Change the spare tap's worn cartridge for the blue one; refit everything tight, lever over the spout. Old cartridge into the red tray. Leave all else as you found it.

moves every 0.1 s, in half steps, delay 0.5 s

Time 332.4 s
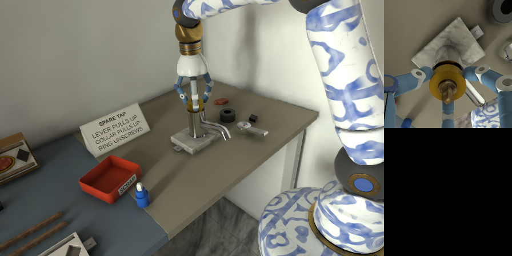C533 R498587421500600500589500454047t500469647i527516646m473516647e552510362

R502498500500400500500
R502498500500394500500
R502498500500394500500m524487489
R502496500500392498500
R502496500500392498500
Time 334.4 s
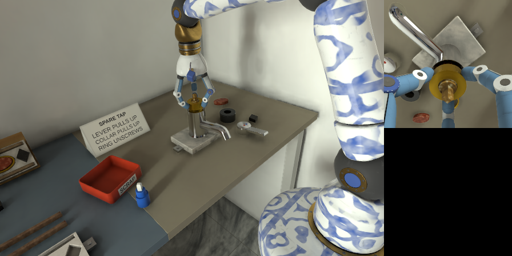C533 R497587421500600500405500531043t500471646i525514646m474515646e558510368

R500496502502394500500
R500494502500394500500
R500494500500394498500
R500496500500392500500
R500496500500396500500
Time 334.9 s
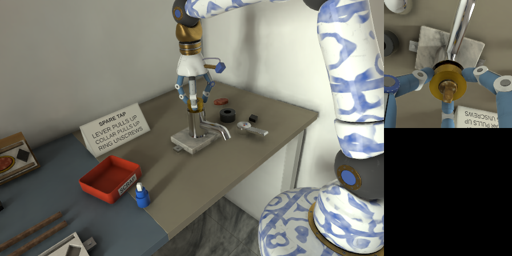C533 R498587421500600499423500436043t500471646i525515646m474515647e561511371

R500494500500410500500
R500494500500430500500
R500496500500462500500t500518493i479487489m524486488
R500496498502488500500
hold
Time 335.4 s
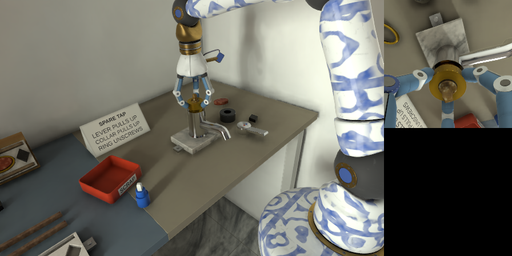C533 R498587421500600499511499401043t500471646i524515646m473515647e563512374

R500496498500500500500
Rt500514495i484491493m518489492
R500498500t500505499i494497498m506496498
Rt500499500i500501500m499500500
R500500500500504500500t500499500i501501500m499501500
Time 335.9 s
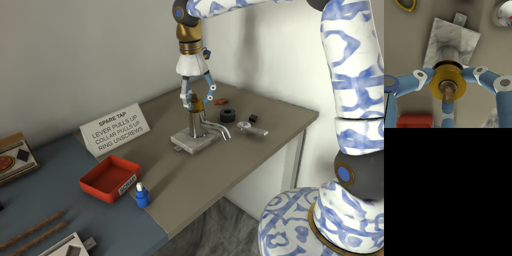C533 R498587421500600500551500414043t500471646i525514646m474515647e564512375

R500500500500508500500t500498500i501501500m499501500
R500500498500520500500t500498500i502501500m498501500
R500500498500534500500t500495500i505503500m495502500
R500500500500556500500m496502500
R500500502500576500500
R500498500500592500500
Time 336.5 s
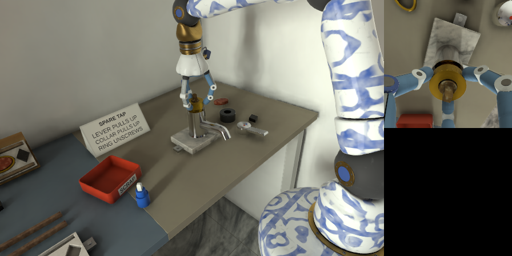C533 R498587421500600500549500413047t500469647i527515646m472516647e564512375

R500498500500604500500
R500500500500610500500
R500500500500610500500
R500498500500610500500
R500498500500610500500
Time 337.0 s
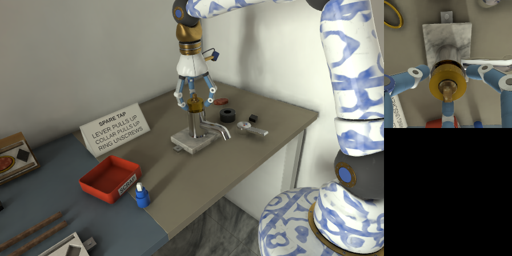C533 R498587421500600500502500400057t500463647i532518647m468519647e562511373

R500500500502608500500
R500500500502608500500
R500500500500610502500
R500500502500610502500
R502500500500610500500
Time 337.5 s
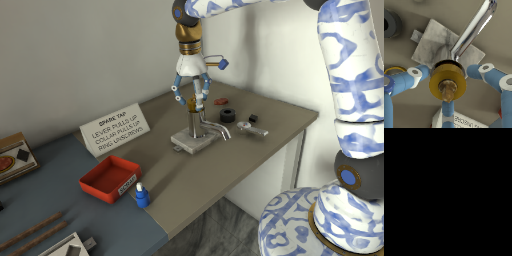C533 R498587421500600500416500446058t500463647i532518647m468519647e560511370

R500498500500610500500
R500498500500608502500
R500500500500608502500
R500500500500610500500
R500500500500610500500
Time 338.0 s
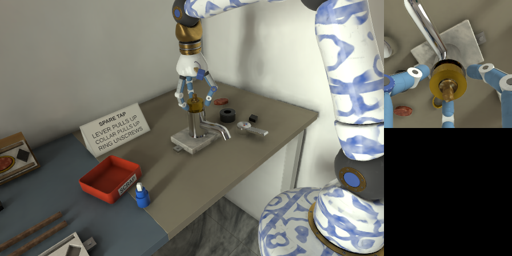C533 R498587421500600500406500535058t500463647i532518647m468519647e558510368

R500500500500610500500
R500498500500610500500
R500498500502610500500
R500500500502610500500e499498496
R500500500500608502500
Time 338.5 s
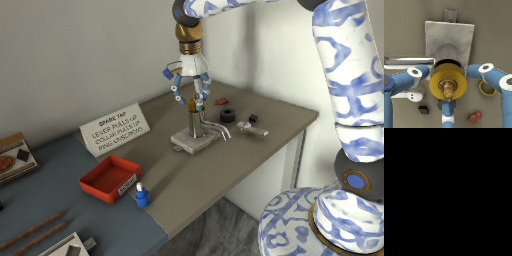C533 R498587421500600500492500600058t500463647i532518647m468519647e555510365

R500500500500610502500
R500500500500610500500
R500498500500608500500t500503500i498499500m503498500
R500500500500598500500t500505500i496498500m505497500
R500500500500580500500t500505500m505497500
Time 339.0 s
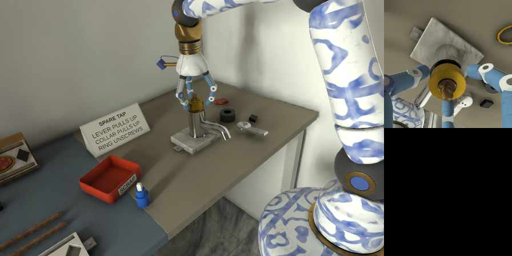C533 R498587421500600500581500558058t500463647i532518647m468519647e554510364

R500500500500546500500t500505500i496498500m505497500
R500498500500516500500t500505500i496498500m505497500
Rt500502500i496497500m501499499
R500500500i500499500m502498499
R500500500500494500500t500508497i491495497m511493496
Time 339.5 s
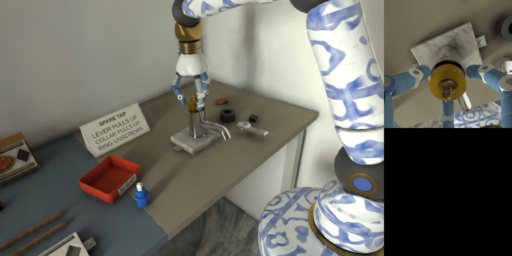C533 R498587421500600500597500474053t500466647i530518646m470517647e552510362

R500500500500470500500t500516494i483490492m520488491
R500500500500440500500t500521491i476487488m525485487
R502498500500416500500t500519492i477487489
R502498500500402500500i478487490
R502496500500396500500
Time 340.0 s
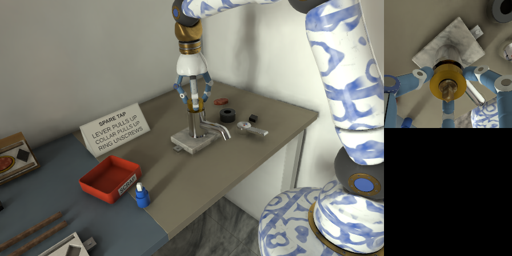C533 R497587421500600500589500455046t500469647i527516647m473516647e552510362

R502496499500392500500
R502496499500392500500
R502496500500392500500
R502496500500392500500
R502496500500394500500
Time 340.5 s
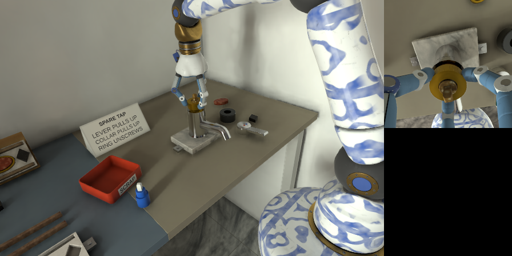C533 R497587421500600500599500512043t500471646i525515646m474515646e553510363

R502496500500394500500
R502496500500394498500
R502496500500392498500
R501498502500394500500
R501498502500394500500i477489489m523485488
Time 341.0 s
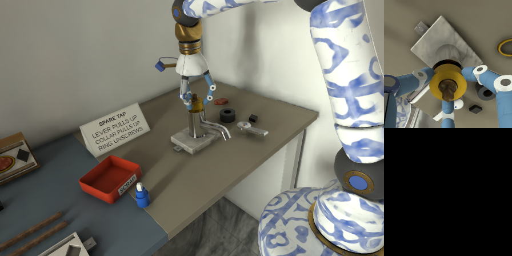C533 R497587421500600500534500594043t500471646i526514646m474515646e555510365

R502498500500394500500
R501498502500392500500
R500498502500392498500e511502515
R500498502500394498500
R501498502500394500500
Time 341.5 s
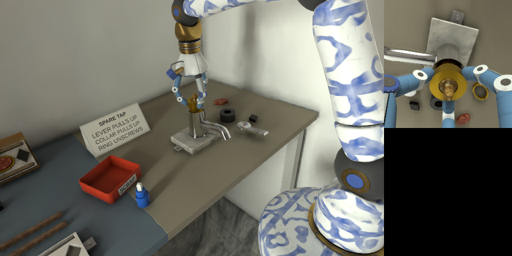C533 R498586421500600500439500580043t500471646i526514646m475515646e557510367

R500498502500394500500
R500498502500392500500
R500498500500392498500
R500498500500394498500
R498498500500394500500
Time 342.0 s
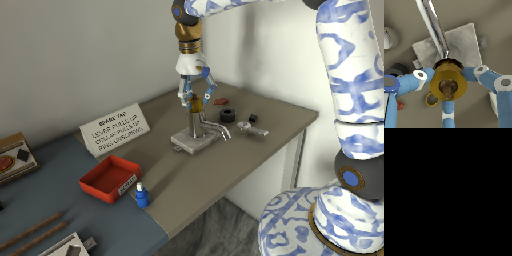C533 R498586421500600500400500492043t500471646i526515646m475515646e560510369

R498498500500394500500
R500498500500394500500
R500498500500396500500
R500498500500410500500
R500498498500430500500
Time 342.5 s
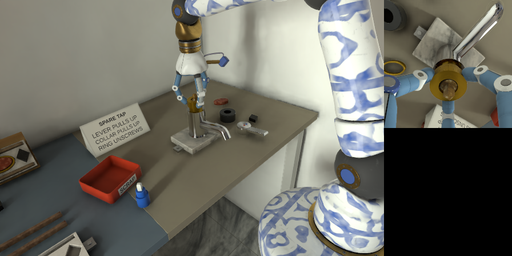C533 R497586421500600500453500412043t500471646i525515646m474515646e562511372

R500498498500462500500
R500498500500488500500
hold
hold
R500484500
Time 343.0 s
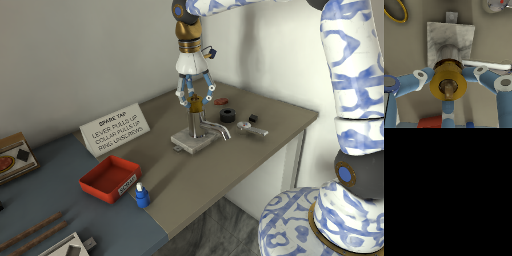C533 R497586421500600500542500409043t500471646i525515646m474515646e564512375

R500468500
R500446498500508500500
R497430495500518500500
R480442481500538500500
R460466461500560500500
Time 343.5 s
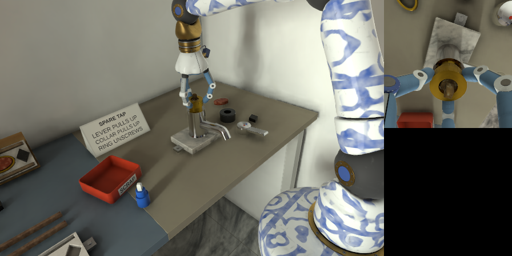C533 R497585421500600500551500414043t500471646i525515646m474515646e564512375

R436490441500582500500
R421504425500596500500
R415520420500600500500
R419534425500596502500
R436564441500562502500
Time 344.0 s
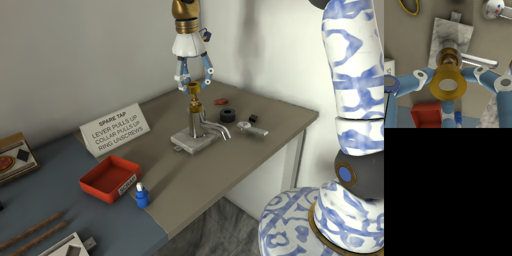C533 R494572418500600500532500405043t500471646i525515646m474515646e561511372

R455592458500524502500
R475610477500506502500
R492616492i477488489m523486489
R502612500
R504600501
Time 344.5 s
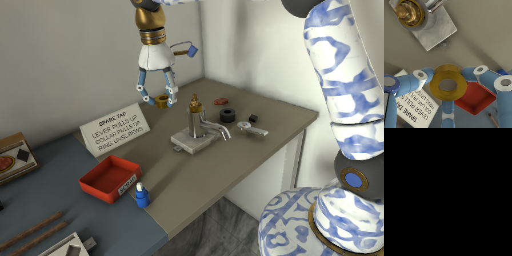C533 R474577399500600500451500413043t500471646i525515646m474515646e549514369

R502572500
R502544500
R502526500500500500500
R502518500
R500510500
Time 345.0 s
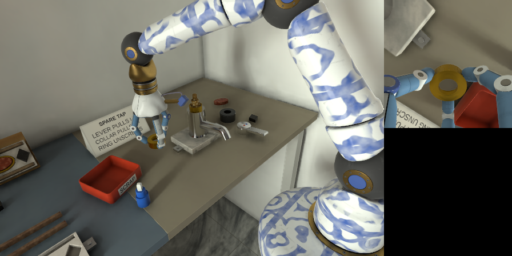C533 R469607395500600500446500416043t500471646i525515646m474515646e543518373

hold
hold
R500502502t500510497i488494496m512492496
Rt500499500i500500501m501500500
R500500500i501500500m499500500
